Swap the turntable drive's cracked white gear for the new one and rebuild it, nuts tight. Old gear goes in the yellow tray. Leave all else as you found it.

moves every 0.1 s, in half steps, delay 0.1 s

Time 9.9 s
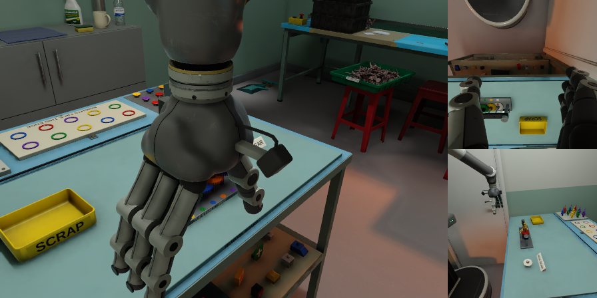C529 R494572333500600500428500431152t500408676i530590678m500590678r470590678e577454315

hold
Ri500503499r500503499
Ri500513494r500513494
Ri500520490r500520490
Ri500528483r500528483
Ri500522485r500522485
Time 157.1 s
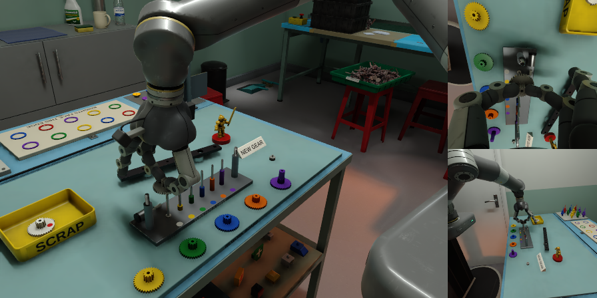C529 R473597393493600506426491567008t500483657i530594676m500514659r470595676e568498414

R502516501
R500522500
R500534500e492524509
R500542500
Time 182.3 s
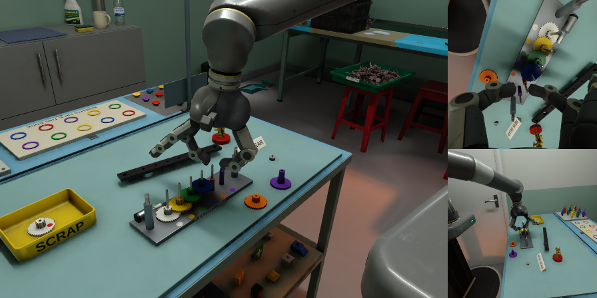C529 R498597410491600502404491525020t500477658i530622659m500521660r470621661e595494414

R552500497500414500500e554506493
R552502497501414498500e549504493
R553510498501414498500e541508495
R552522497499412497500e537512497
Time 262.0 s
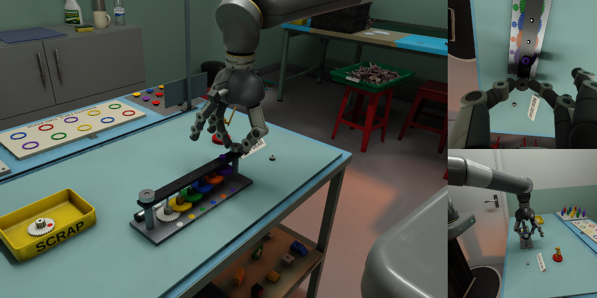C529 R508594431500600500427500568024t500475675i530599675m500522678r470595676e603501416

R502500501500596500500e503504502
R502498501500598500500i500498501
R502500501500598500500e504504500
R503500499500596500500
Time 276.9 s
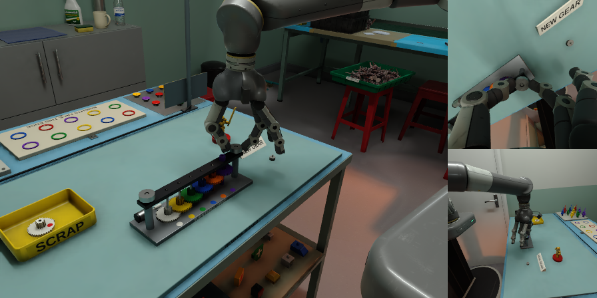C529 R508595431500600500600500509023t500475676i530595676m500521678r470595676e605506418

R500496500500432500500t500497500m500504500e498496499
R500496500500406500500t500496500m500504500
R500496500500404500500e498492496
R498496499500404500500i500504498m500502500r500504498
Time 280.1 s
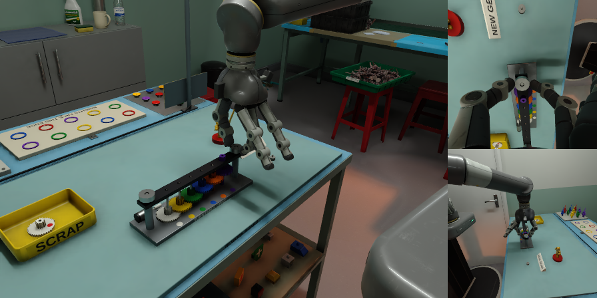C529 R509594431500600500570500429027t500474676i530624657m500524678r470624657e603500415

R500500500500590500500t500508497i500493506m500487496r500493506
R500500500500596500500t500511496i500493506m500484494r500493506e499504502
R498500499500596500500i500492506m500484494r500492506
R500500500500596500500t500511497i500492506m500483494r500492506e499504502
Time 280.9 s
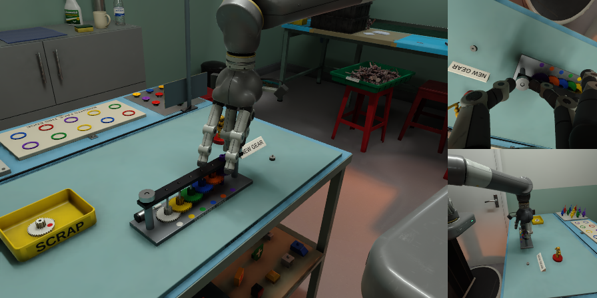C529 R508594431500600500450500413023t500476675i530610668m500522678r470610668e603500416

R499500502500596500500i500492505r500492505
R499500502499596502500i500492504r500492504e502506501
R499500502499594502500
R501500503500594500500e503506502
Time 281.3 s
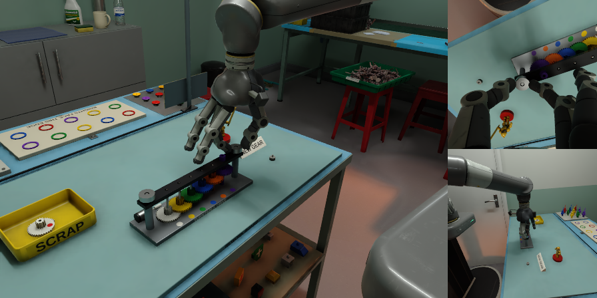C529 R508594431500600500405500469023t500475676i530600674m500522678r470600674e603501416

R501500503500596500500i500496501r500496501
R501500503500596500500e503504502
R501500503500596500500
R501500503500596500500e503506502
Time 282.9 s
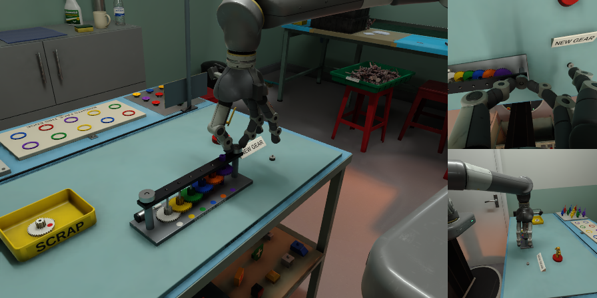C529 R509594431500600500585500552018t500476675i530594676m500518676r470594676e605505417

R501508498498552499500t500502499i500509496m500499500r500509496
R499510494498518499500t500502500i500510495m500497500r500510495
Rt500503500i500508496m500495500r500508496
Rm500494499
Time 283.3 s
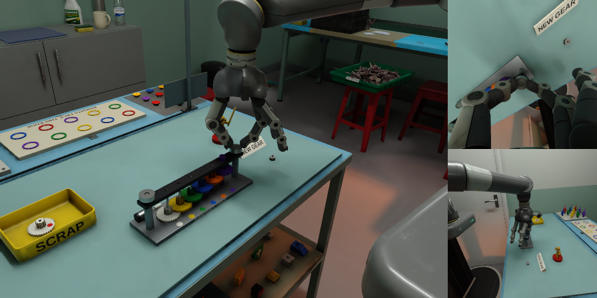C529 R509593431500600500599500513014t500480674i530602673m500517675r470602673e605506418

R499510497500500500500t500504499i500501500m500493498r500501500
R499510497500512500500t500505499i500498501m500491498r500498501
R499510497498526499500t500506498i500496502m500490497r500496502
R499510497498530499500
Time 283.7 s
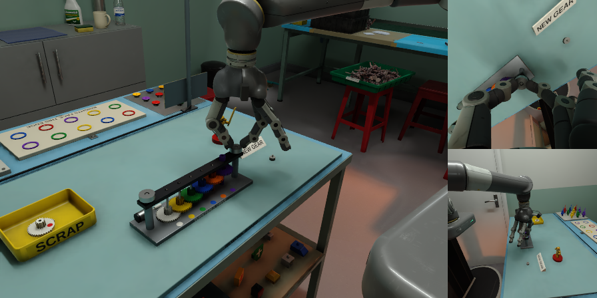C529 R509593431500600501600500508012t500481674i530606671m500517675r470606671e605506418

R498512496498528499500i500495503r500494503
R498512496499516502500t500502500i500494503m500494499r500494503
Rt500500501i500494503m500495500r500494503
R498512496498500499500t500499501m500497500r500496502
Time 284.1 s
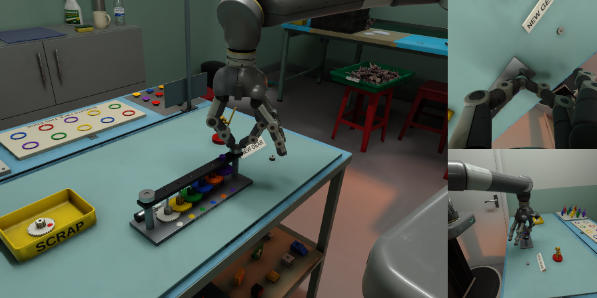C529 R509593431500600501599500489008t500484673i530600674m500515675r470599674e605506418

Rt500498501m500498500r500499500
Rt500497502i500503498m500500501r500503498
R499500502500500500500t500496502i500507496m500501501r500508496
Ri500510495r500510495
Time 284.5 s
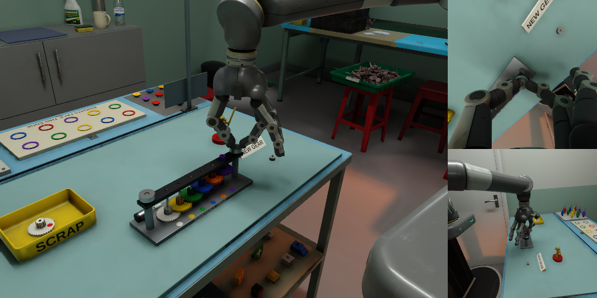C529 R509593431500600501599500489008t500484673i530597675m500515676r470597675e605506418

Ri500509495r500509495
R499502497t500499501m500499501
Rt500499501i500504498m500500501r500504498
R500500500500500500500
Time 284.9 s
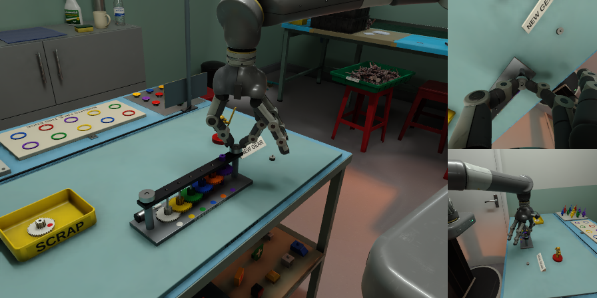C529 R509593432500600501599500488011t500481674i530607670m500516676r470607670e605505418

Ri500502499r500502499
Rt500499500
Ri500501499
Rm500501500
R499508497500496500500t500496500i500505497m500505500r500504497
R499514494500494500500t500490501i500510492m500511501r500511492
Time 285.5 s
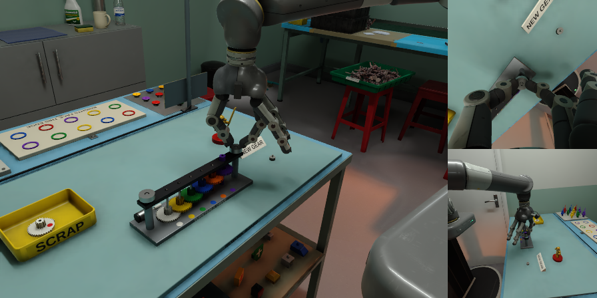C529 R509592432500600501599500489012t500481675i530611668m500516677r470610668e605505418

R499514494498494499500t500487501i500512490m500515502r500514489
R499508494498496499500t500488501i500505495m500514502
R500490500499502502500t500492501i500505495
R500474500499506502500t500495500m500504500
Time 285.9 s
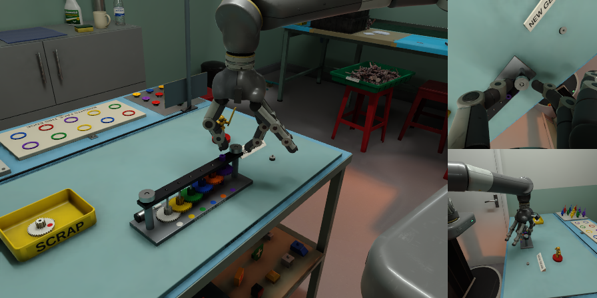C529 R508594431500600500600500492038t500469676i530617663m500530678r470624658e604506418

R502464501500504500500t500489500m500510500
R499460506500494500500t500486500m500514500
R496474518500472500500e495492497
R495490535501450498500e489502503
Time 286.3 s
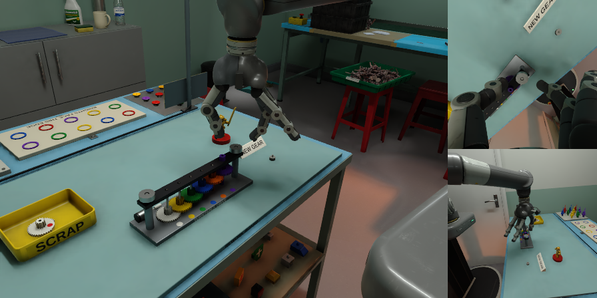C529 R508586432500600500600500494060t500458676i530617664m500541678r470625657e605502416

R492500547501434498500m500503500e482504506
R491500553500424500500e481502504
R491500556500420500500e478502505
R491500556500420500500e478504505
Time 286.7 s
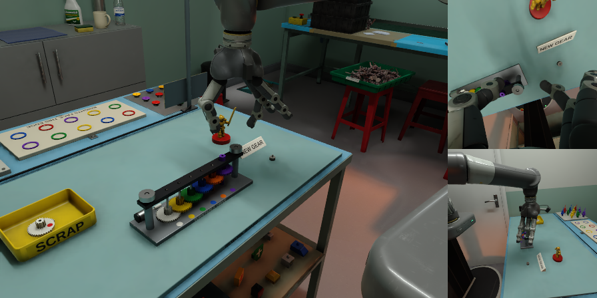C529 R507586442500600500589500545069t500453676i530617664m500545678r470625657e602502417

R491502556500420500500e478506505
R491500556502420501500e477508507
R491500556503420499500e475506506
R491500553503420499500e476506504
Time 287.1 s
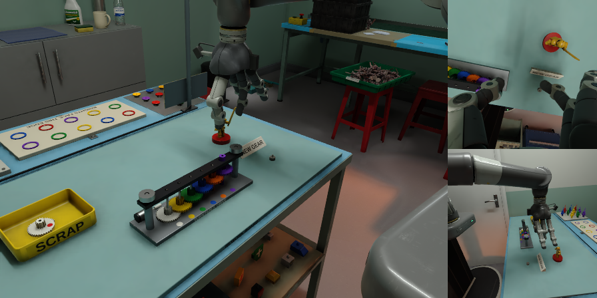C529 R505586455500600500547500588069t500453676i530617664m500545678r470625657e596504418

R491500553502422501500e475508506
R492500554502422501500e475510506
R492500554502424501500e472512506
R492500551502424501500e471512505
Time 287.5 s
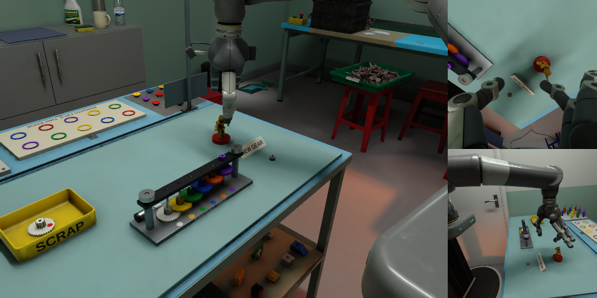C529 R503586467500600500489500599069t500453676i530617664m500545678r470625657e590506420

R493500552503422499500e465514507
R492500551503428499500e466516505
R493500545502436501500e469512504
R495502530502454501500e479510503
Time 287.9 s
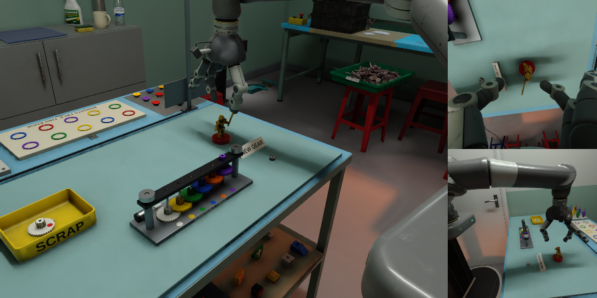C529 R501586478499600500438499578069t500453676i530617664m500545678r470625657e583509421

R499504516503476499500
R499506506
hold
R500500500500500500500
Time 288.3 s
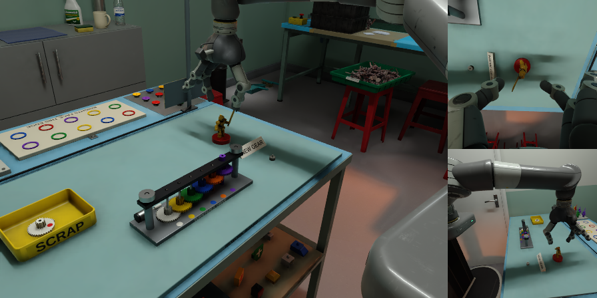C529 R500587481499600501426499567069t500453676i530617664m500545678r470625657e580511421

hold
hold
R500506500
R500516500500502500500
R498538499
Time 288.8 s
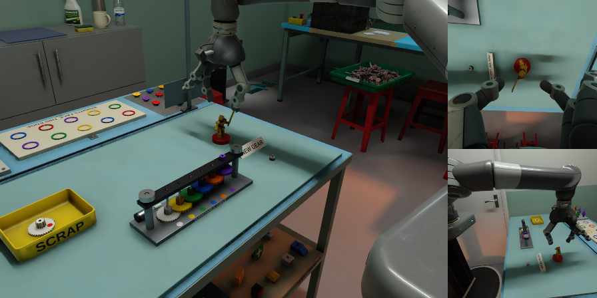C529 R500588481499600501426499567069t500453676i530617664m500545678r470625657e580511421

R498562499500502500500
R498576499500502500500e509544512
R500578500
R500572500
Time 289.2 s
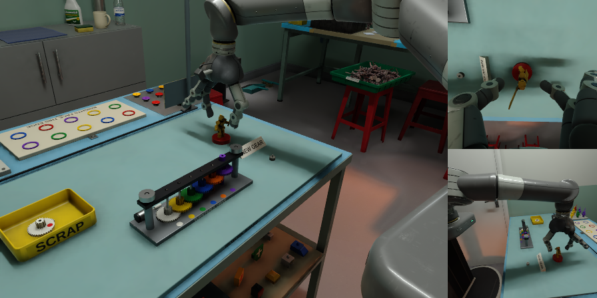C529 R500602481500600501427499568069t500453676i530617664m500545678r470625657e580517423

R498560499
R501542498
R500520500t500501500i500508493m500499500
R500508500t500509500m500491500
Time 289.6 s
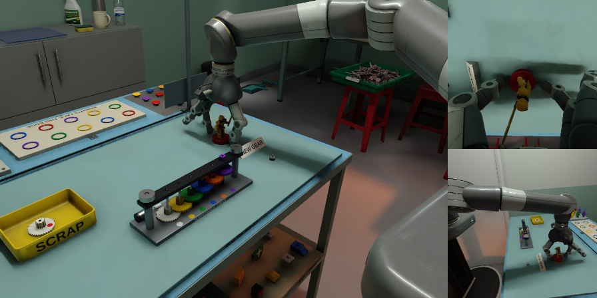C529 R500613481500600501427499568069t500453676i530617664m500545678r470625657e580524425

R500502500502498501500t500512500m500488500
R500500500500496500500t500512500m500488500
Rt500512500m500488500
Rt500501499m500498499
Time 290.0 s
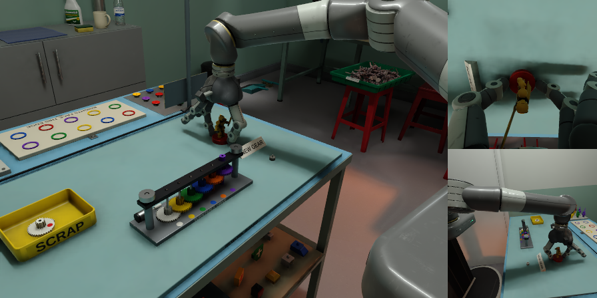C529 R500614481499600501426499567050t500462676i530622660m500535678r470625657e580524425

Rt500503498i500500499m500493498r500495504
Ri500496503r500493506
Rt500506499i500494505m500491498r500493506
Ri500496503r500492506
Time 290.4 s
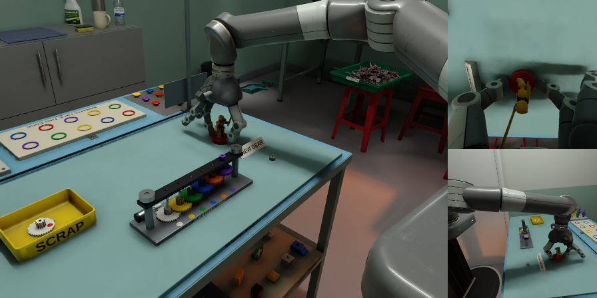C529 R500614481499600501426499567049t500462676i530616664m500535678r470620661e580524425

Ri500498502r500492506
Ri500498501r500492506
Rr500492505
Ri500499501r500492505
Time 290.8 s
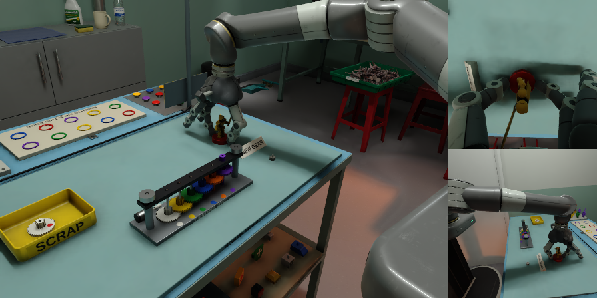C529 R500614481499600501426499567049t500463676i530611668m500535678r470611668e580524425

Ri500495503
Ri500495503r500494503
R500496500i500498501
R501486498i500497501r500496502
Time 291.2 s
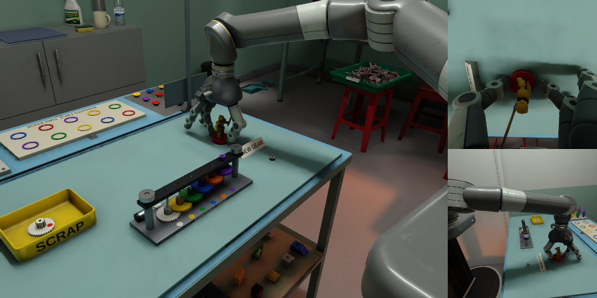C529 R500614481499600501426499567049t500463676i530607671m500535678r470603672e580524425

R501466491
R500444477i500496502e521468492
R499422445i500495502e536450487
R500410413
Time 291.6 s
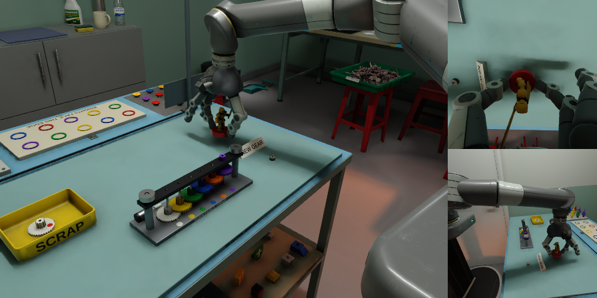C529 R500605477499600501426499567048t500463676i530604672m500535678r470600674e582520424

R502414388
R501430373e546438475
R500460371t500505499m500495500e542462481
R500486371t500504499
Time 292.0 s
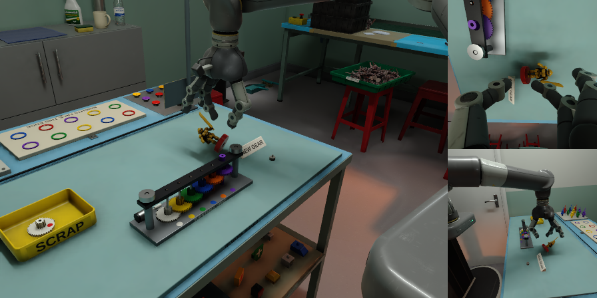C529 R500588453499600502426498567036t500467675i530600673m500527676r470600674e592505419

R502500402t500503501i500525483m500499502r500525483
R500502455t500503501
Rt500501500i500518488m500498500r500518487
R499500502t500501500i500507494m500500501r500506494
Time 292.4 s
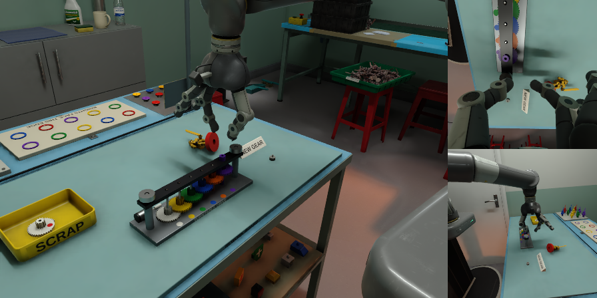C529 R500587436499600502426498567031t500471676i530621660m500525678r470621660e597501417

Rt500501500m500501500r500502498
R500500500500500500500
hold
Ri500501500
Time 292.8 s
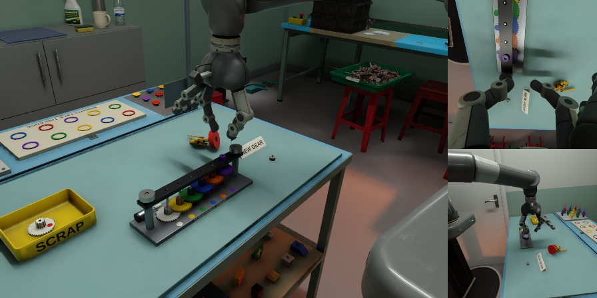C529 R500587436499600501426499567030t500472675i530624657m500526678r470625657e596501417

hold
hold
hold
hold
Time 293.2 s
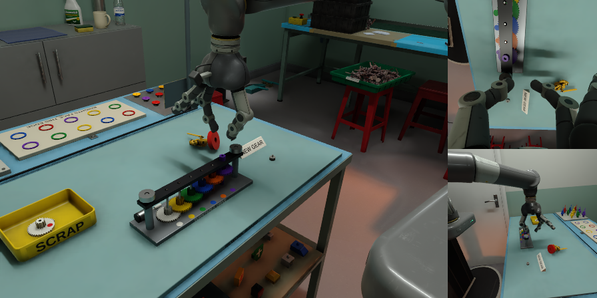C529 R500587436499600501426499567030t500472675i530625656m500526678r470625657e596501417

hold
hold
hold
hold
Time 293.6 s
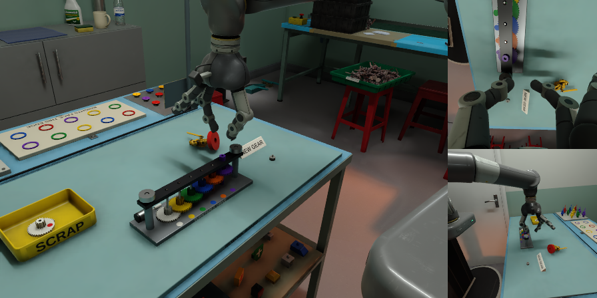C529 R500587436499600501426499567030t500472675i530625657m500526678r470625657e596501417

hold
hold
hold
hold
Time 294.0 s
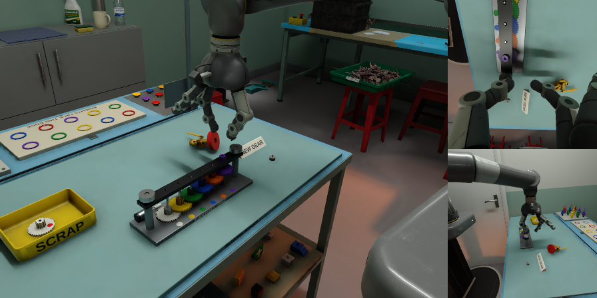C529 R500587436499600501426499567030t500472675i530625657m500526678r470625657e596501417

hold
hold
hold
hold
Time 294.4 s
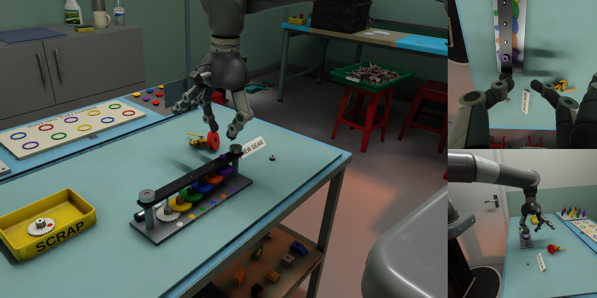C529 R500587436499600501426499567030t500472675i530625657m500526678r470625657e596501417

hold
hold
hold
hold
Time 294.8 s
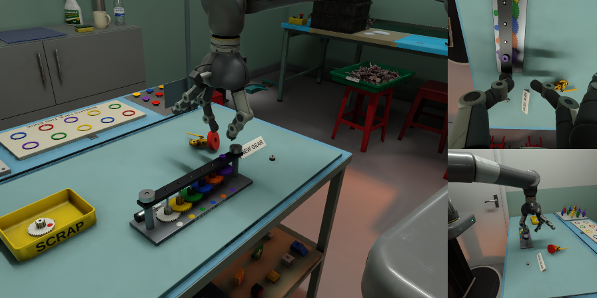C529 R500587436499600501426499567030t500472675i530625657m500526678r470625657e596501417

hold
hold
hold
hold
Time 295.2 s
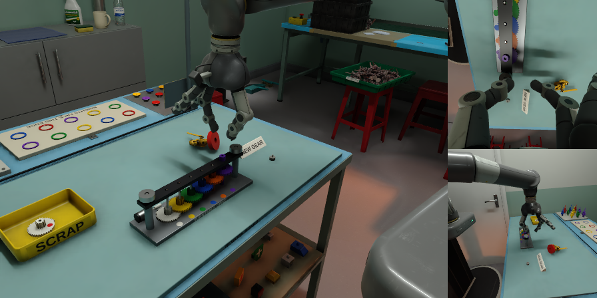C529 R500587436499600501426499567030t500472675i530625657m500526678r470625657e596501417

hold
R498498503501504498500t500495500m500505500
R495496511500512496500t500487500m500513500
R489494526504528493500t500480500m500520500
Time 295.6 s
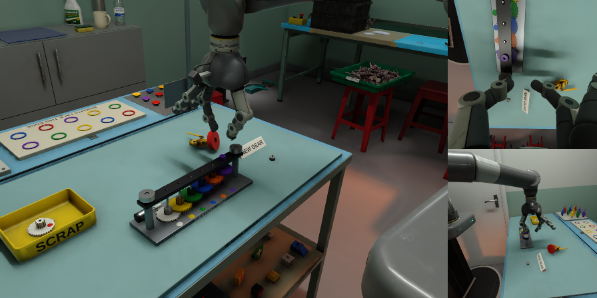C529 R500587437500600501427499569035t500470676i530625657m500528678r470625657e596501417

R484494542508544491500
R477490552508554486500t500489500e434496499
R475490560508562484500e417504500
R474490564507566481500e406508496
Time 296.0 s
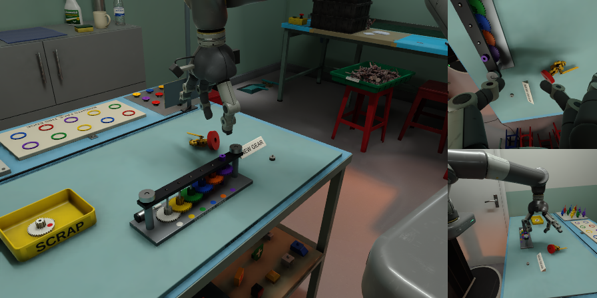C529 R496585447510599504456501590070t500453676i530625657m500546678r470625657e585499417

R474488564506564483500e401514493
R476490558505558484500e404524492
R480492551502550485500e408532490
R481494545501544487500e411536487
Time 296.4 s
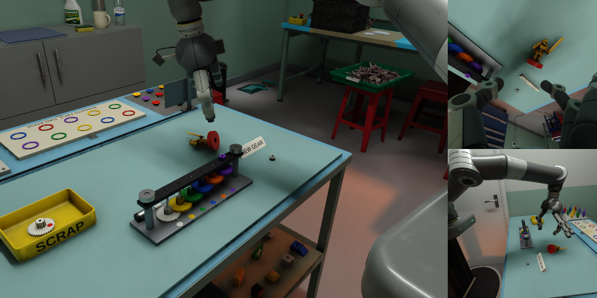C529 R491583460524597499502501600071t500452676i530625657m500546678r470625657e564503415

R485494535500534488500
R488496530499528490500
R491496530500526493500
R492496524500522493500
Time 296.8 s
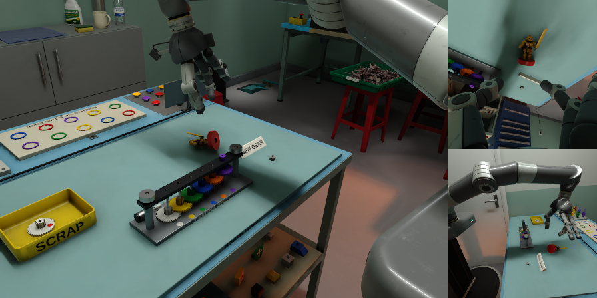C529 R488582468530595490528501596071t500452676i530625657m500546678r470625657e546511412

R495496516500514496500
R495498508501508498500
hold
hold
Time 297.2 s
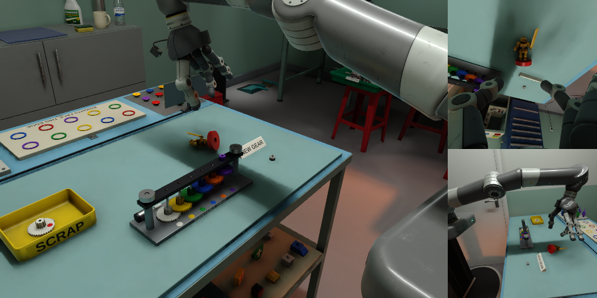C529 R487581471531594487538500593071t500452676i530625657m500546678r470625657e535520409

hold
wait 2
R502500501
hold
hold
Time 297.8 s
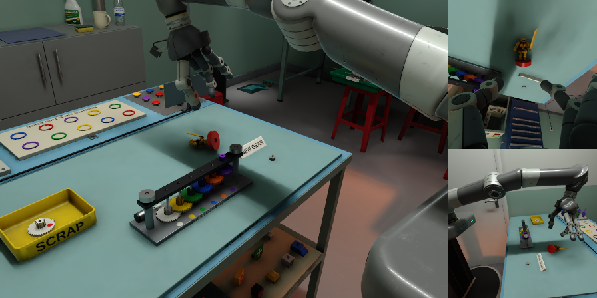C529 R487581471531594487538500593071t500452676i530625657m500546678r470625657e534520409

hold
R500504500
R500512500498498499500
R500532500499496497500
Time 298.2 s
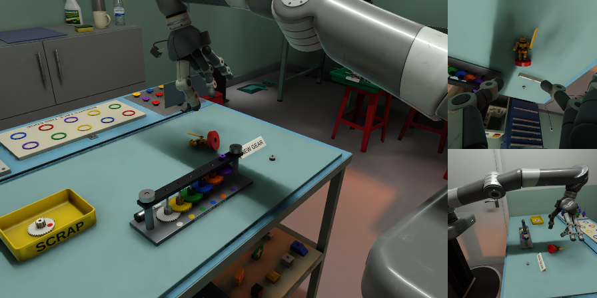C529 R488582471531594487538500593071t500452676i530625657m500546678r470625657e535520409

R500552500499494497500
R502562501498492496500
R502566501499492494500
R509568496499494497500
